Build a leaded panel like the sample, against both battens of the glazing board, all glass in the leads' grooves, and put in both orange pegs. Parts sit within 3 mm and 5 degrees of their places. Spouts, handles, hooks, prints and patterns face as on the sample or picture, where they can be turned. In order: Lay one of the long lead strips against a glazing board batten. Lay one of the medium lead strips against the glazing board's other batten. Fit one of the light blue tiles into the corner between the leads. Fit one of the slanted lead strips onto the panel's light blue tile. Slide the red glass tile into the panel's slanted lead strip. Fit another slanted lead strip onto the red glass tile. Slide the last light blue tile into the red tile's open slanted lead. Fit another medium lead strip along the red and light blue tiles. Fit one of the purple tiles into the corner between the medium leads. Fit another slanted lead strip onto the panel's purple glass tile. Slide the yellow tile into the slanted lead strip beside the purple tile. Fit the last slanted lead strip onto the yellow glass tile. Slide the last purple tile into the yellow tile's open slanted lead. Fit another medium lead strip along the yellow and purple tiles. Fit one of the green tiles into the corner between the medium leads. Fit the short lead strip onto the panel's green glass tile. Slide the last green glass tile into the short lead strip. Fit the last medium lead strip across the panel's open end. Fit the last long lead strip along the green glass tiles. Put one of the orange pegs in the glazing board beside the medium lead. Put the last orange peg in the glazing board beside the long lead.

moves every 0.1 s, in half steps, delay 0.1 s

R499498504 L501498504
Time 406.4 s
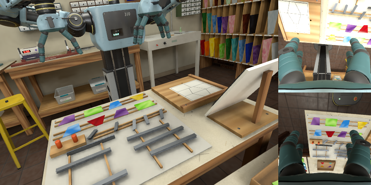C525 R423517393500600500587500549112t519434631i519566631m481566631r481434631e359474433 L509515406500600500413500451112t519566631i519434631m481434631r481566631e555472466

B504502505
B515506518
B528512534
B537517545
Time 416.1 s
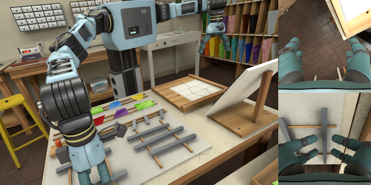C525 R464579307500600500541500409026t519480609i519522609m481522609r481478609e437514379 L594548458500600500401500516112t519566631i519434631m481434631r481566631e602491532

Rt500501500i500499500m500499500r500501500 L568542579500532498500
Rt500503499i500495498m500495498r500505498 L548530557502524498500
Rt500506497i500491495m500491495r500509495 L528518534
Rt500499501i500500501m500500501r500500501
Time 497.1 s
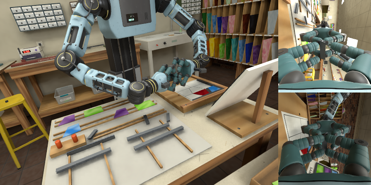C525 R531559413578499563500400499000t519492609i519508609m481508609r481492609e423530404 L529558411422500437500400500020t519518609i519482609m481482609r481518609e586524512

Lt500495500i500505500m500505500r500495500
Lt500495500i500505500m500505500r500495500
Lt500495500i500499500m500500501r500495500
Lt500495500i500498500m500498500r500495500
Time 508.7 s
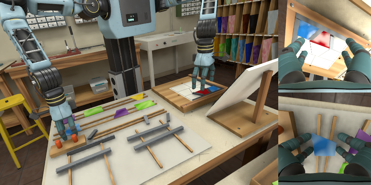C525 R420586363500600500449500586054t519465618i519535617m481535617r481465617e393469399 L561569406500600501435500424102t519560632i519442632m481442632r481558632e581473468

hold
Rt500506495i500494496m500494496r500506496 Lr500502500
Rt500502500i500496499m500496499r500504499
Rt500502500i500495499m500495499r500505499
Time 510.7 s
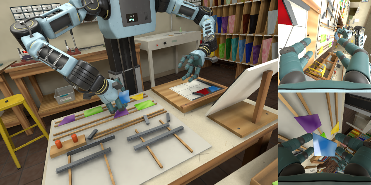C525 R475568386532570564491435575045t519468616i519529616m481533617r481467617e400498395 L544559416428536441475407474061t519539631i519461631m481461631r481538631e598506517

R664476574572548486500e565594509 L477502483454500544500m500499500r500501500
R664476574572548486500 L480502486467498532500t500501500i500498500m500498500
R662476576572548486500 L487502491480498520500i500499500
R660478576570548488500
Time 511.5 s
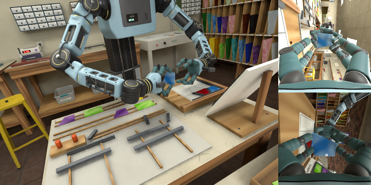C525 R525559409572509569501401511045t519468616i519529616m481533617r481467617e420528402 L540559413423500437500400500062t519539631i519461631m481461631r481539631e585526517

R536500526
R516502513
hold
hold
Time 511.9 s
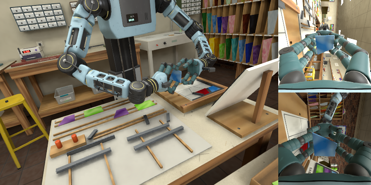C525 R532559412577500564500400500045t519468616i519529616m481533617r481467617e423532406 L540559413423500436500400500062t519539631i519461631m481461631r481539631e585526517

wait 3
Rt500501500 L498498502
R498500502
hold
L498498502
hold
hold
L495500497504500503500
L489500492505500505500
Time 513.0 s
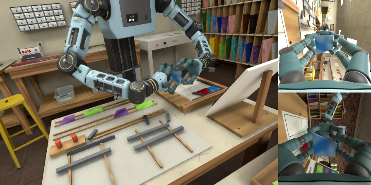C525 R532559412577500563500400501045t519469616i519529616m481533617r481467617e423532406 L539559413423500436500400500062t519539631i519461631m481461631r481539631e585526517

L482500486507500506500
L479498481507500506500
L477498481
L479500483
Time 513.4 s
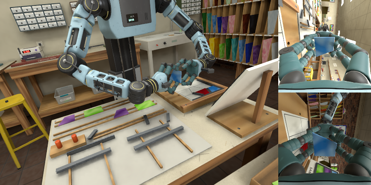C525 R532559412577500563500400501045t519469616i519529616m481533617r481467617e423532406 L537559411423500437503400497062t519539631i519461631m481461631r481539631e584527515

L484500489
hold
Rt500501499
L498498502
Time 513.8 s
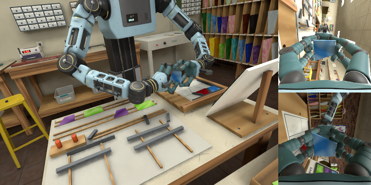C525 R531559412577500563500400501045t519469616i519529616m481533617r481467617e423532406 L535559408423500437504400496062t519539631i519461631m481461631r481539631e583528513

hold
hold
Lt500495500i500505500m500505500r500495500
hold
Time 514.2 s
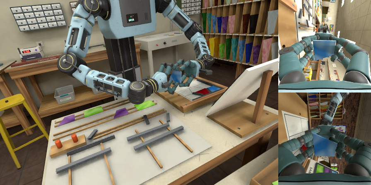C525 R531559412577500563500400501044t519469616i519529616m481533617r481467617e423532406 L535559408423500437504400496062t519539631i519461631m481461631r481539631e583528513

Lt500495500i500505500m500505500
Lt500495500i500505500m500505500r500495500
Rt500501500 Lt500499500i500502500m500502500r500498500
Lt500496499i500507499m500507499r500493499
hold
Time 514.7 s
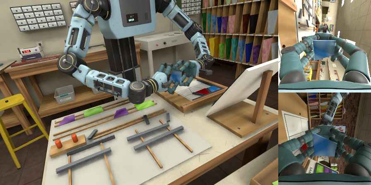C525 R532559412577500563500400501044t519469616i519529616m481533617r481467617e423532406 L535559408423500437504400496050t519533631i519466631m481466631r481533631e583528513

Lt500495499i500508499m500508499r500493499
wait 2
Rm500498500r500502500
Rt500499500m500499500r500499500
Rt500496503i500504503m500503503r500496503
Rt500494505i500506505m500505505r500495505
hold
Rr500498502
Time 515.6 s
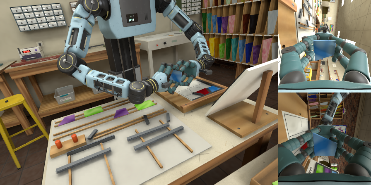C525 R531559412577500563500400501053t519464619i519533619m481537620r481463620e423532406 L535559408423500437504400496049t519532631i519467631m481467631r481533631e583528513

Rm500502502
hold
Re503510513
Re507526536
Re515540558
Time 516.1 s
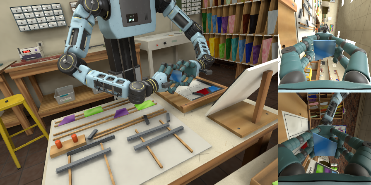C525 R532559412577500563500400501056t519463621i519535621m481539622r481462621e423533407 L535559408423500437504400496049t519532631i519467631m481467631r481533631e583528513

Re524548574
Re534548582
Re544546586
R491500496e538534573 L505500507
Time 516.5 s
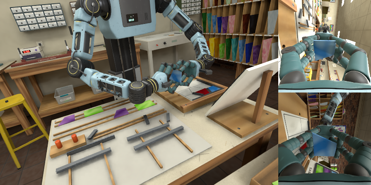C525 R532559412577500564500400501056t519463621i519535621m481539623r481462621e426539417 L535559408423500437504400496049t519532631i519467631m481467631r481533631e583528513

R478502485e522518543 L517500516
R458500467501504504500 L527502518498506491500
R434500444502508509500i500501500m500499498 L528502512494518478500
R410500418505520524500t500499500i500502500 L523504499490532461500
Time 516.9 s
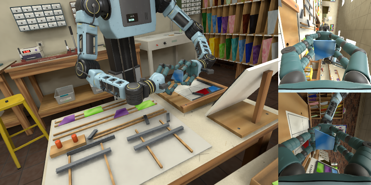C525 R528559409578501563501400500056t519463621i519535621m481539623r481462621e430543426 L537559410422501438502400496049t519532631i519467631m481467631r481533631e584527514

R393502396512536543500i500503500r500499500 L517504487486546446500e530450422
R381502382514550560500 L511506478485554436500e526440403
R377502375517558569500 L508506473484558429500
R377500375518560573500 L506508471482560427500
